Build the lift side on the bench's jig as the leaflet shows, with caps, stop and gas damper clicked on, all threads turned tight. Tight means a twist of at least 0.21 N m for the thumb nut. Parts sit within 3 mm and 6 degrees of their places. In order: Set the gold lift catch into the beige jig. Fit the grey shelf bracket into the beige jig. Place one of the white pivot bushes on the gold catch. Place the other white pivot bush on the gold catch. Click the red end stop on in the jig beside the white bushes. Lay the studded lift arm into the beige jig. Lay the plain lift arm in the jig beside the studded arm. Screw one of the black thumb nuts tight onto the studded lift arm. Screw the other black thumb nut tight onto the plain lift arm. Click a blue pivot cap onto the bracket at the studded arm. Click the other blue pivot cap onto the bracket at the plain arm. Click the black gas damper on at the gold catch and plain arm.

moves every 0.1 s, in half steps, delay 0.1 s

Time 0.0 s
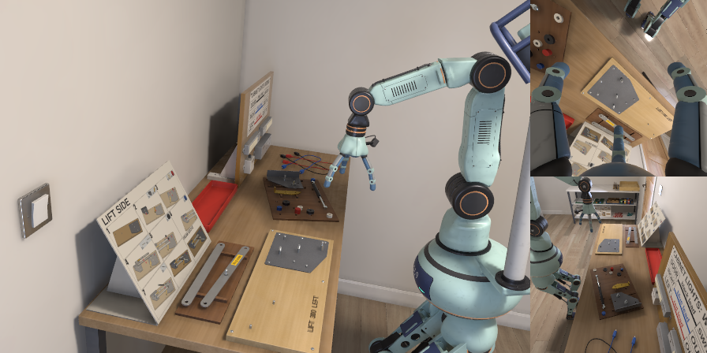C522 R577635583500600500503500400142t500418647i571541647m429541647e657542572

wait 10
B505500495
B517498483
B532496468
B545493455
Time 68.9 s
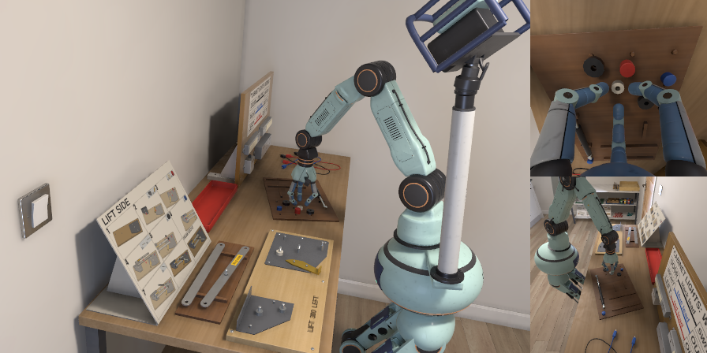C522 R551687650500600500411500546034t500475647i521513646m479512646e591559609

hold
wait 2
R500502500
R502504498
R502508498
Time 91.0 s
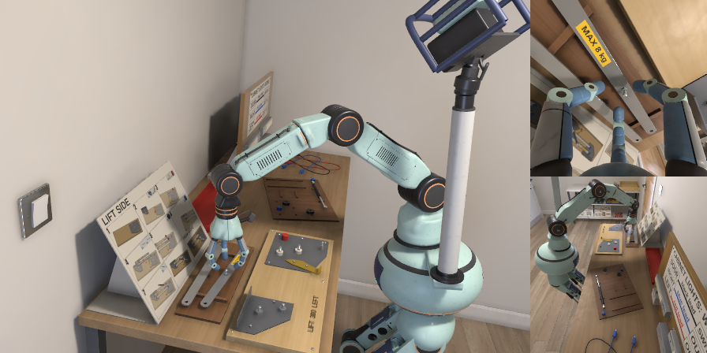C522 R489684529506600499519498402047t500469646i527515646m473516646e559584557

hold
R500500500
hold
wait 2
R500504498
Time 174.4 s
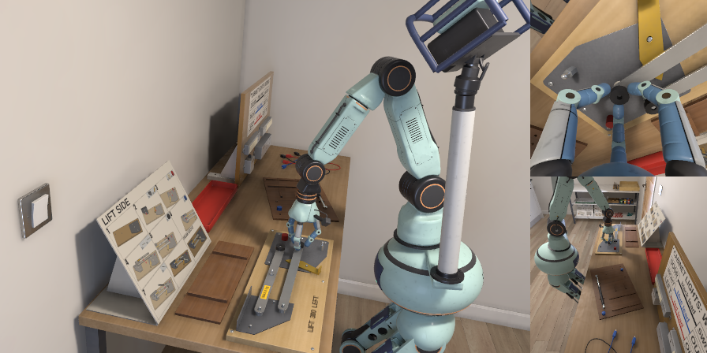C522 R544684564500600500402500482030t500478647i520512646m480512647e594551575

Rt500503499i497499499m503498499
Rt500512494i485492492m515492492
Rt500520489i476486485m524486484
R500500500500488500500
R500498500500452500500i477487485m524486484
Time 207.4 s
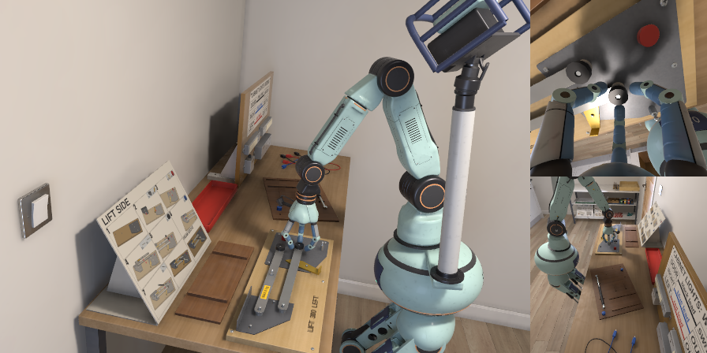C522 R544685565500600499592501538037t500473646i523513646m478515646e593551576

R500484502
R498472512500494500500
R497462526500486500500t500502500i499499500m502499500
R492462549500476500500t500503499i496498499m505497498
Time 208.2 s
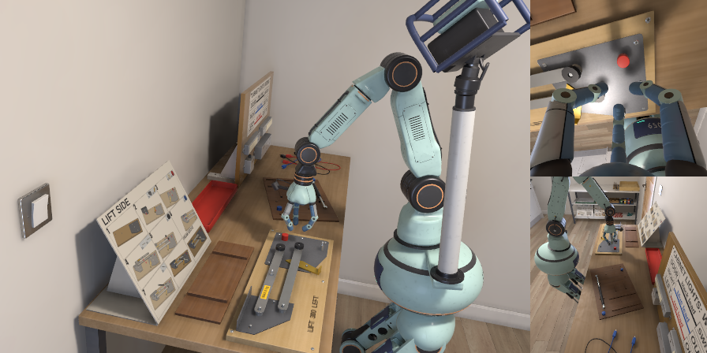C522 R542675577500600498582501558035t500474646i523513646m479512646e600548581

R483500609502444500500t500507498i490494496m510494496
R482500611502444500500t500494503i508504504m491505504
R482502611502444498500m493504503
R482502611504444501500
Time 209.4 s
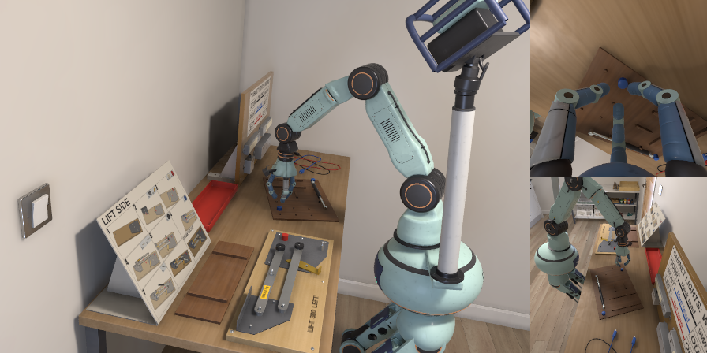C522 R531682643500600499482501598031t500477646i521512647m480512646e584562606

R500522502
R500510500
R500504500
hold
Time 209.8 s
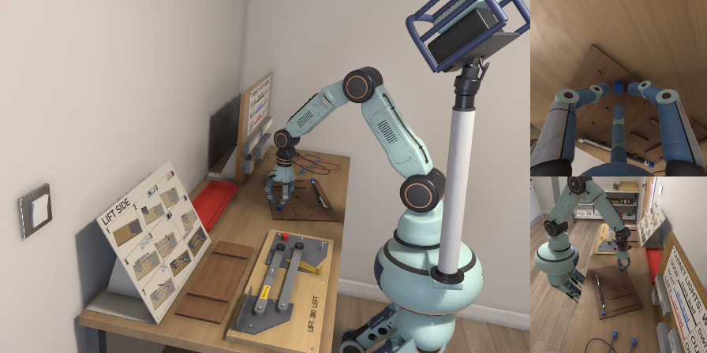C522 R531687645500600500478500598031t500477646i521512647m480512646e582564608

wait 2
R500504498
R500510498
R498518498
R498522500
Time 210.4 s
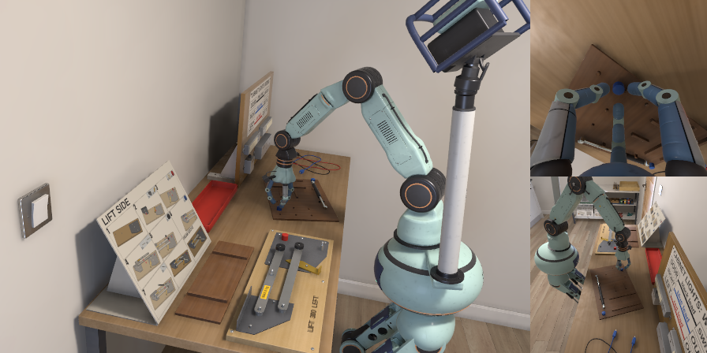C522 R531687644500600500478500598031t500477646i521512647m480512646e581565608

R500516500
R500510500
hold
R500502500
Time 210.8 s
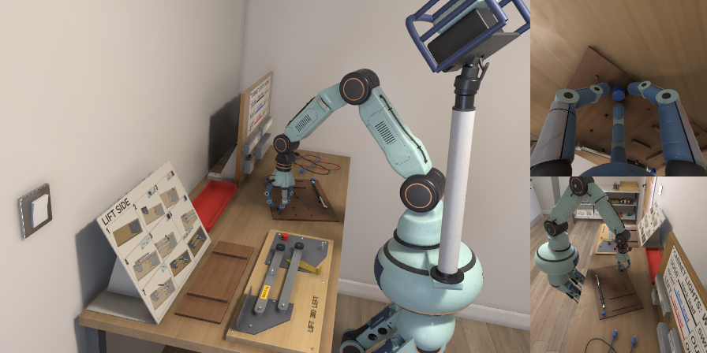C522 R531691644500600500478500598031t500477646i521512647m480512646e580566609

Rt500505500i495497500m504498500
Rt500509500m508495500
Rt500504500m504498500
Rt500505500i495497500m504498500
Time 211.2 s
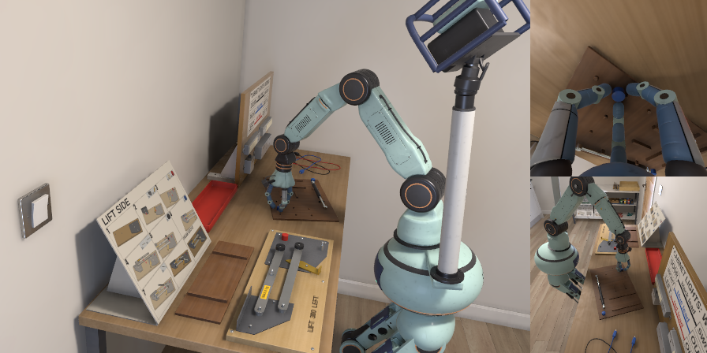C522 R531692644500600500479500598024t500481646i518510647m483510646e580566609

Rt500501499i497499499m502499499
Rt500506497i492496496m508496496
Rt500510495i487493492m513493493
Rt500511495i486492492m514492492
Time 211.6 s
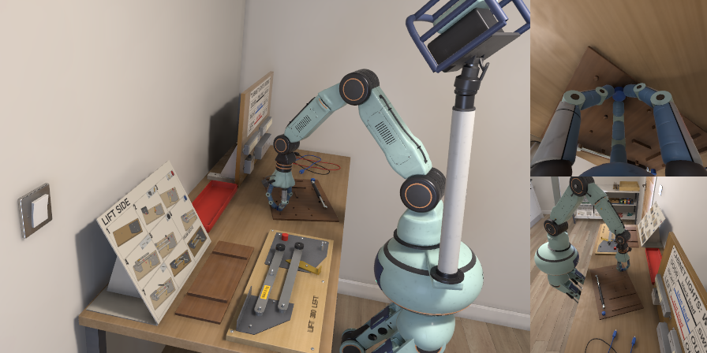C522 R531692644500600500479500598018t500484646i515509647m485508646e580566609

Rt500508496i489493494m511494494
Rt500506498i492495496m509495496
hold
hold
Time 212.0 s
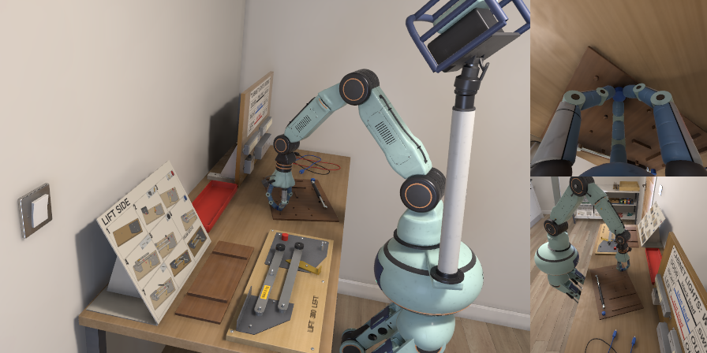C522 R531692644500600500479500598015t500485645i514508646m486507645e580566609

R500492500
R500482500
R500466498
R499454494500496500500
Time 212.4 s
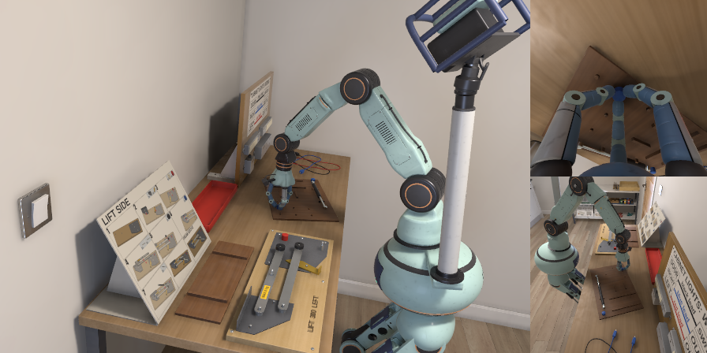C522 R531690644500600500478500598015t500485646i514508646m486507646e580566609

R498448481500486500500
R495448464500476500500
R493458442500462500500
R491468423500450500500
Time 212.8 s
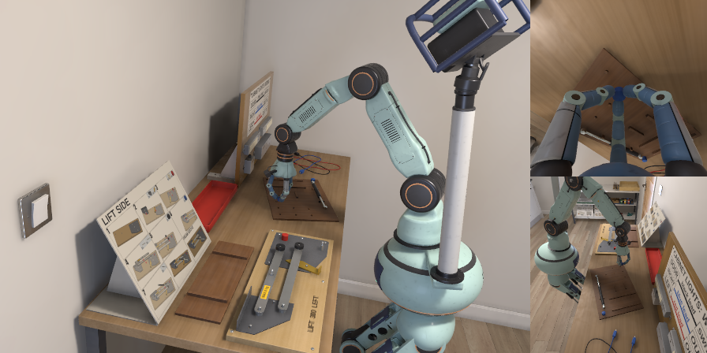C522 R530679640500600500469499595015t500485646i514508646m486507646e585560604

R490482408498438498500
R487492400498432498500t500508496i491493495m511495495
R486498395498430500500i492494495m510496495
R488500394498430500500t500509496i490493495m511495494
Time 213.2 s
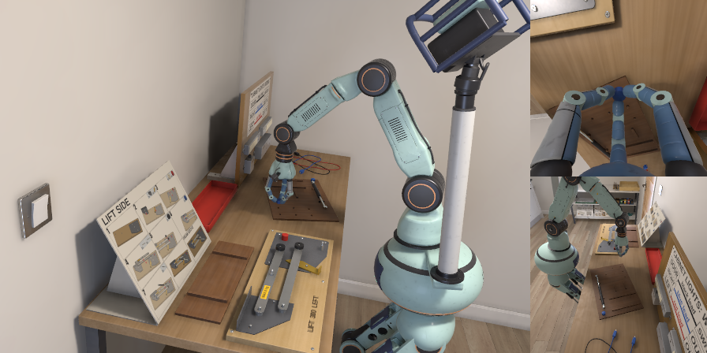C522 R529675624500600500436500577015t500485646i514508646m486507646e588555595

R488500394498430500500t500510495i488493493m512493493
R488500394498430500500i487492493m513493493
R486500395498430500500m512493493
R486500393498430500500
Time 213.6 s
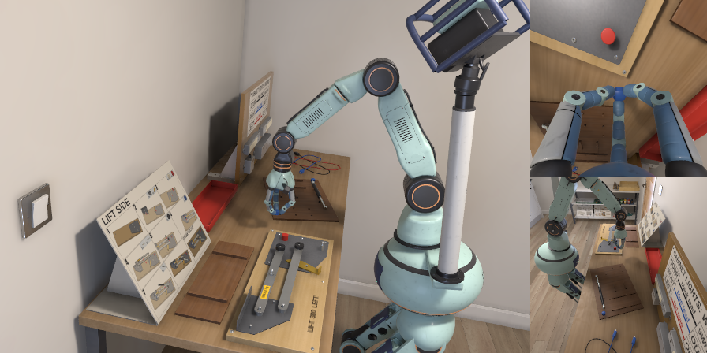C522 R526675601500600500406500534015t500485646i515508646m487508645e589554586

R486500393498430500500
R488500394498428500500
R488500394498430500500
R486500395498430500500
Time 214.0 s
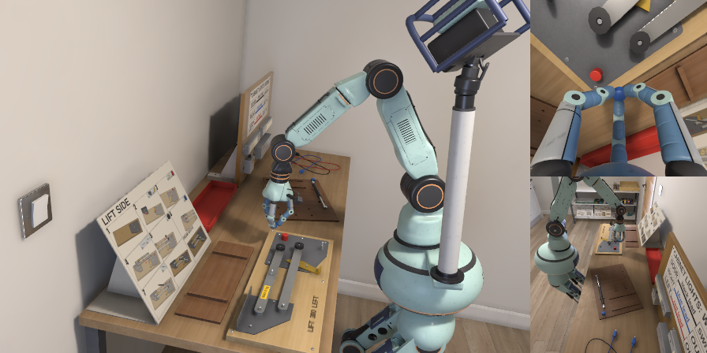C522 R523674575500600501403501474015t500485646i515508646m487508645e588554579

R486500393498430500500t500508496i489494494m510494494
R488500394498430502500t500509495i487493493m511493493
R488502394498430502500t500510495m512493493
R486500393498428500500
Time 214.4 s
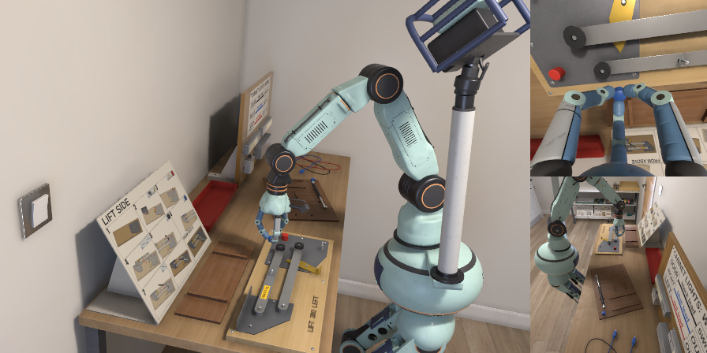C522 R521674555500600501425501434015t500485646i515508646m487507645e585556570

R486500393500428500500
R486500393498430500500
R488502394498430500500
R488502394498430500500
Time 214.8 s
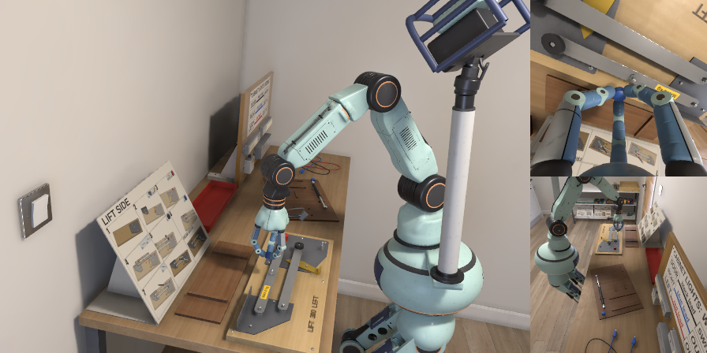C522 R518674529500600501475501403014t500485645i514508646m487507645e580561560

R488500396498430500500
R488502396498430500500
R488506398500432502500
R488512404500436502500
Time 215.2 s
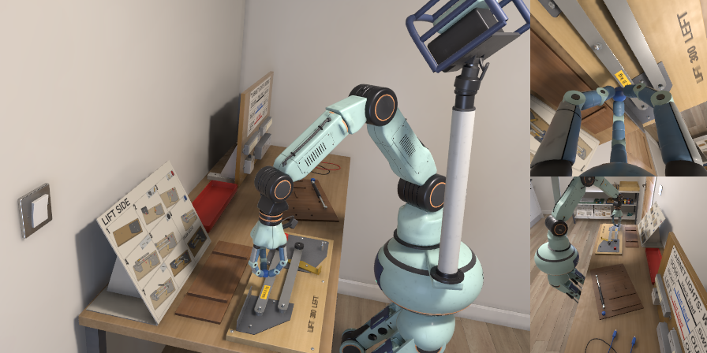C522 R516675506501600500528500404014t500485645i514508646m487507645e576568549

R491520423498448500500
R493526444498462500500
R497522465498476500500t500508496i489494494m510495495
R499516484498488502500t500507497i490495495m508495496
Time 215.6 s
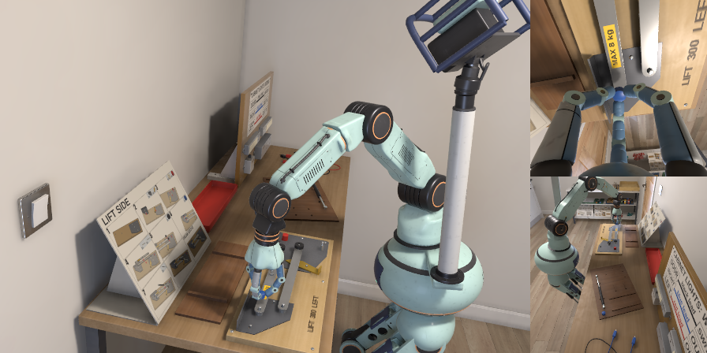C522 R514678488501600501563500423014t500485645i514508646m487507645e573577538

R499508494t500506497i491495495m508496496
Ri491495496
hold
hold
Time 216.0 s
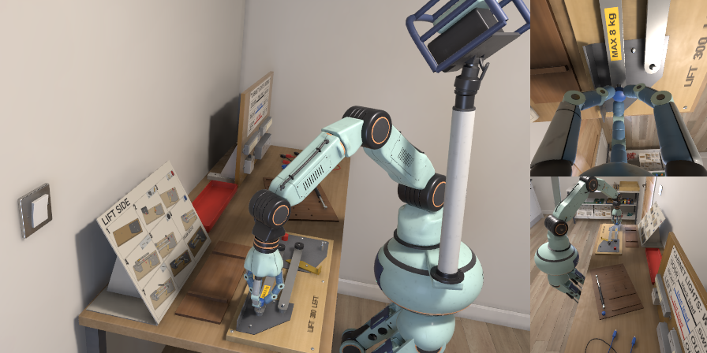C522 R513681486500600500568500426015t500485646i514508646m487508646e572579537

hold
R500502502
R502504502
R502506500
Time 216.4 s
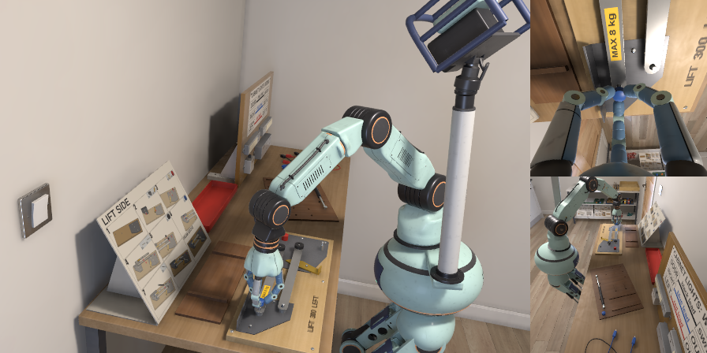C522 R513681486500600500567500426015t500485645i514508646m487508646e572579537

R500508500
R500512500
R500512500
R500512500
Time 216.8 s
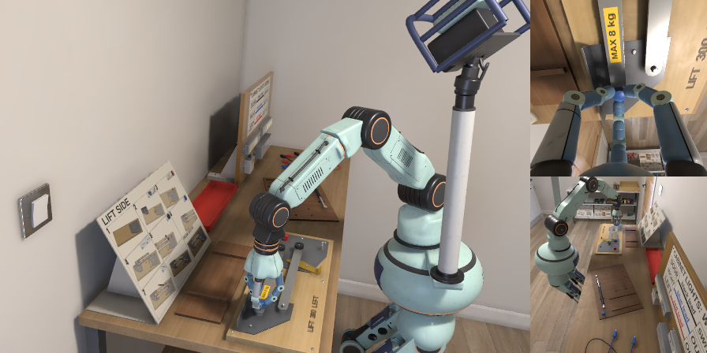C522 R514683486500600499567500426015t500485645i514508646m487508646e572579537

R500512500
R500508500
R500504500
Rt501507497i490493495m510495495
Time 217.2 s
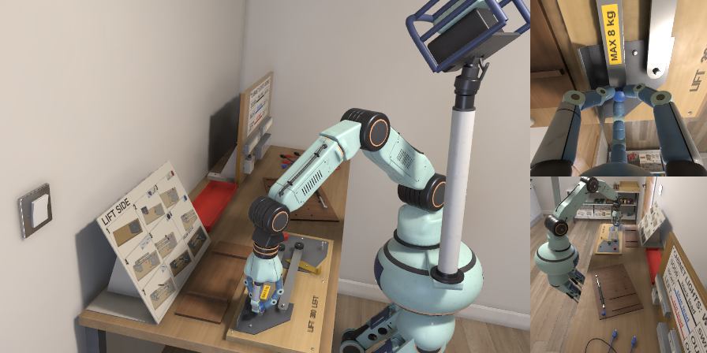C522 R514685486500600500567500426015t500485645i514508646m487508645e571580536

Rt501509496i488492493m511494494
Rt501510495i487492492m513493493
Rt500505498i493496497m507496497
Rt500499500i500500501m500500501
Rt500498500i502501500m498501500
Rt500497500i503502500m498502500
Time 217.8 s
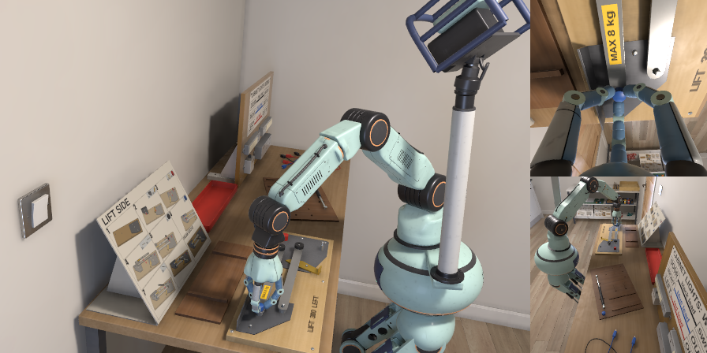C522 R514685486500600499567500426016t500485646i515508646m486508646e571580536

hold
Ri501501500m499501500
R500494500t500499500m499500500
R500488500t500498500i501500500m498501500
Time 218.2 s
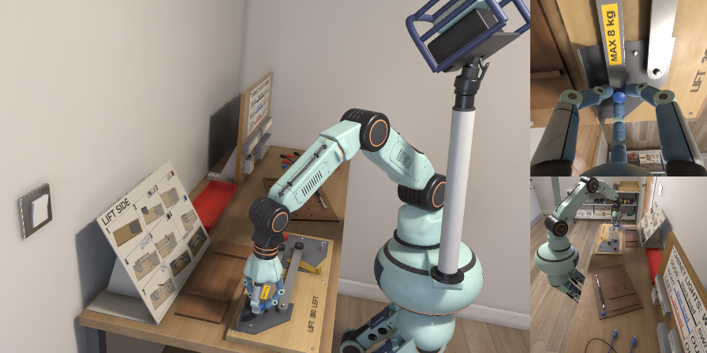C522 R514685486500600500567500426021t500482646i517510646m485509646e571580536

R500482500t500498501
R500480500t500498501m498501501
R500486500
R500494500i500501500
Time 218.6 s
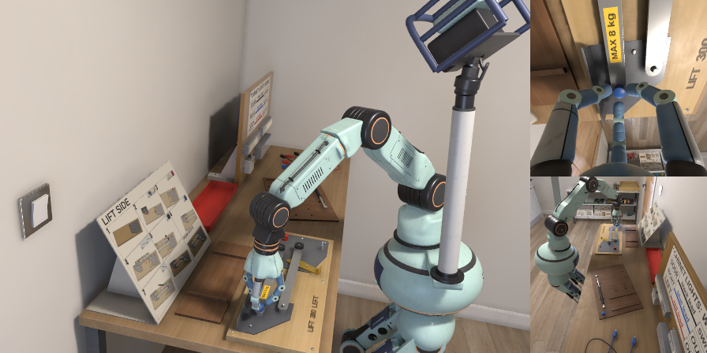C522 R514682486500600499567500426024t500480646i518510646m483510646e572579537

hold
Rt500505500i496498500m505497500
hold
Rt500505500m505497500
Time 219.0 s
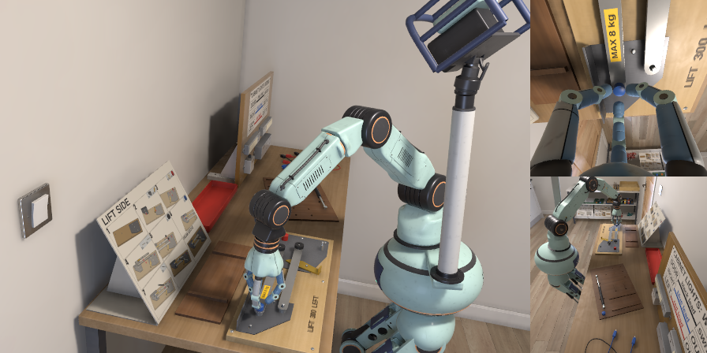C522 R514681486500600499567500426021t500482647i516510646m484510647e572579537

R500498498t500505500i496498500m505497500
Ri496498500
R500500500t500501500i499499500m502499499
Rt500506497i493496496m508495495
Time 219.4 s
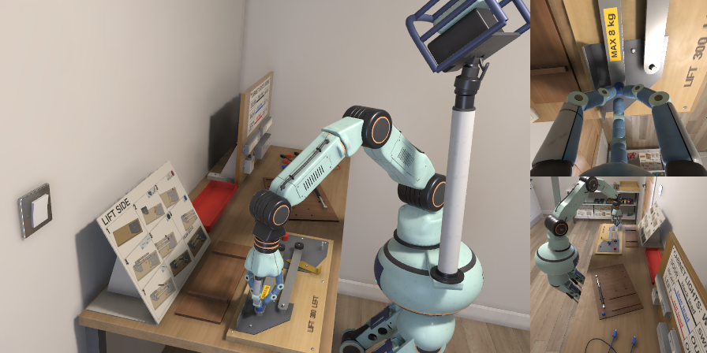C522 R514681486500600499567500426010t500487647i512507646m489507647e572579537

R502500500t500501500i498499500m500499500
hold
Rm497502502
hold
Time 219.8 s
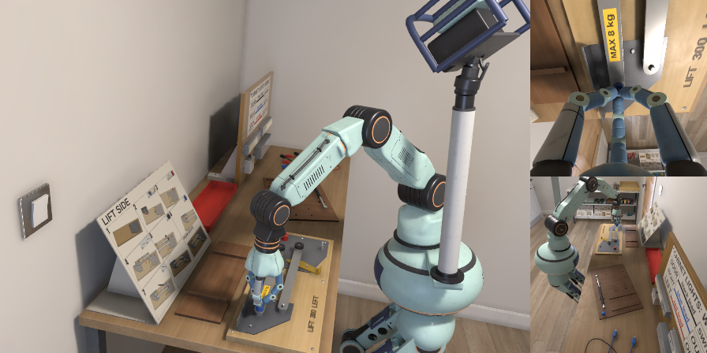C522 R514681486500600499567500426007t500489646i510506646m490505646e572578537

R500502500
R500506500
R500510500
R500510500
R500510500
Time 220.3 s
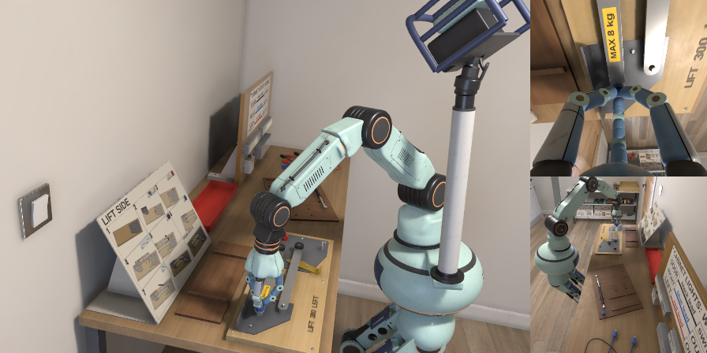C522 R514682486500600499567500426007t500489646i510506646m490506647e572579537

R500510500
R500510500t500499500
hold
hold
R502500502t500499501i501500501
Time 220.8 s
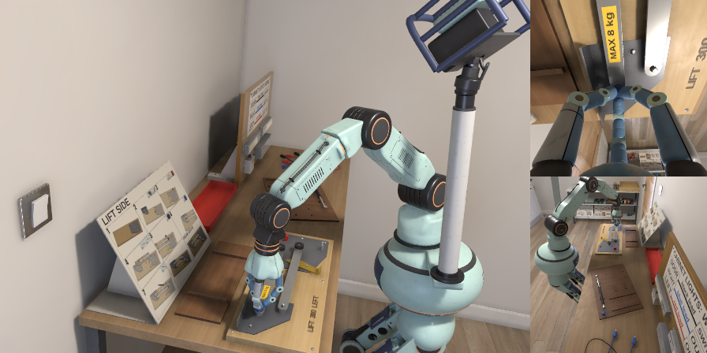C522 R514683486500600499567500426007t500488646i510506646m490506646e572579537

R503490507m499500501
R506476522502502500500
R510464541t500494500i505503500m495503500
R516466564500504500500t500488500i510506500m490506500
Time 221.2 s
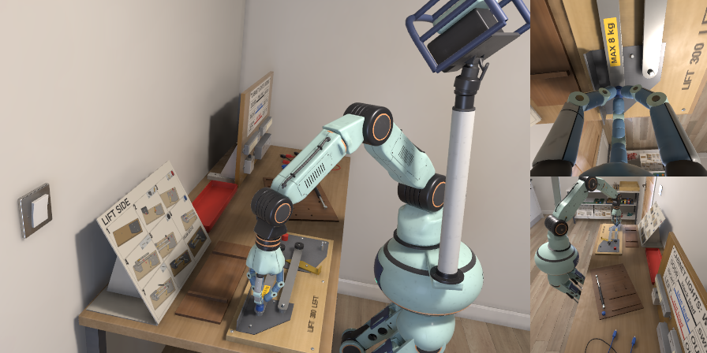C522 R514680488500600500567500426009t500487647i511506647m489506647e573577538

R520474585500506498500t500490500
R523486598500508498500i506504500
R526494605500508500500
R528498607500508500500
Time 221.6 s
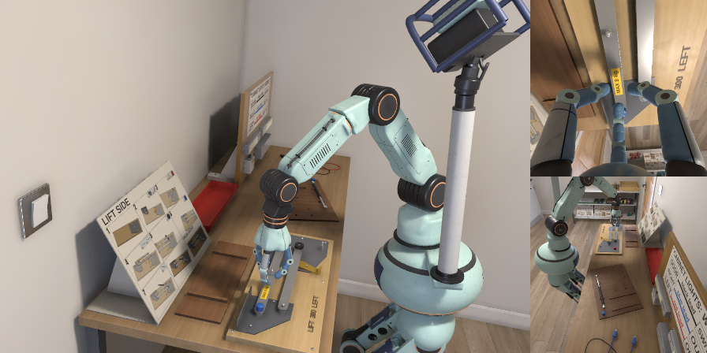C522 R518675505500600500564500423030t500477647i520511647m480511647e578566549

R528500607502508498500
R526500607502508498500
R525500609502508498500
R527498609500508498500
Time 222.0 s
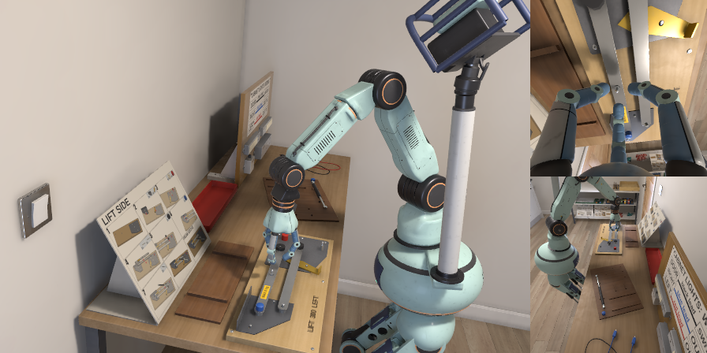C522 R525675532500600499558500419032t500476647i521512647m479512647e584558561

R527498609500508500500
R527500609502508500500
R528500607502508498500
R525500609502508498500
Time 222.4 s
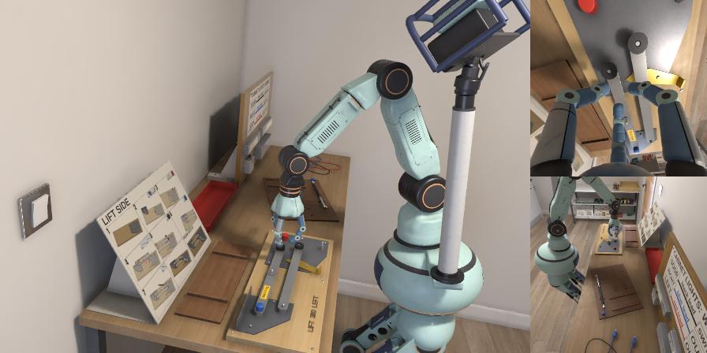C522 R531675556500600499553499415032t500476647i521512647m479512647e591553572

R525500609502508500500
R527500609502508500500
R526500607502508498500
R527500609502508498500
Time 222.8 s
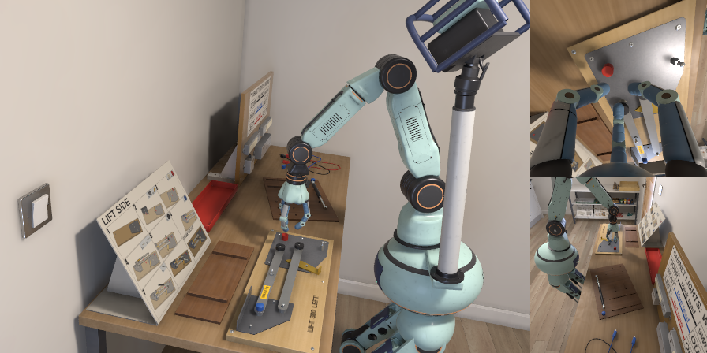C522 R536675579500600499548499412032t500476647i521512647m479512647e596550580

R527500611502508500500
R527500609502508500500
R525500609502508498500
R525500611502508498500
